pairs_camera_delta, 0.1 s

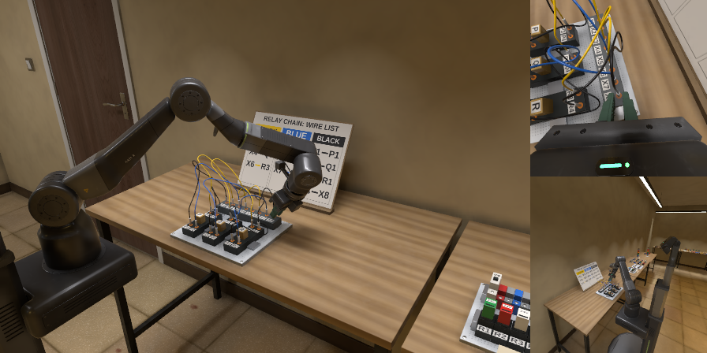R 36 116 1293, -37 58 72, 73 -30 62, 14. Base. Camera 677, -5 -92 -39

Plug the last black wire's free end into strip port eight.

position x=+3 y=-7 z=-6 rotation rx=+0.1 ry=+0.0 rz=+0.0 grip=+6 | base forward=+0 left=+0 turn_left=+0.0
